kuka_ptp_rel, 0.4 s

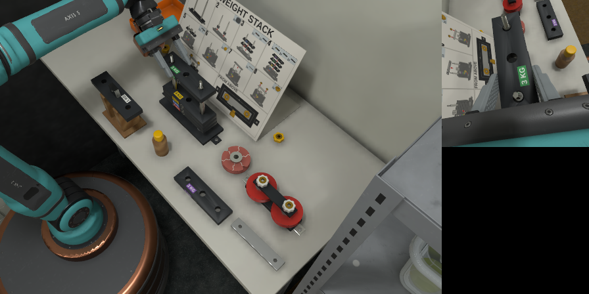R joints 14 -15 113 -45 91 -78, 428 -256 189, -28 -66 -70, -92 39 0, 52. Camera -195 -677 1001, 47 22 -85, 43 -91 0

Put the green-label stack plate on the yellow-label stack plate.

PTP_REL {A1 0.00, A2 0.93, A3 5.93, A4 -0.20, A5 -4.78, A6 4.93}
GRIP(36.0)
